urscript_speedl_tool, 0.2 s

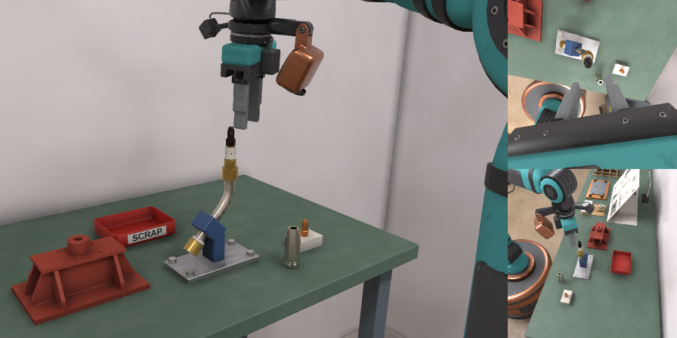R -6 163 833, -2 100 9, 39 -8 92, 40. Camera 1222, 1 29 96, 100 -3 0

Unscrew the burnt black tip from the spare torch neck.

speedl(in_tool([0.072, 0.000, -0.040, 0.14, -0.16, 1.16]), a=5)
rq_move(163)
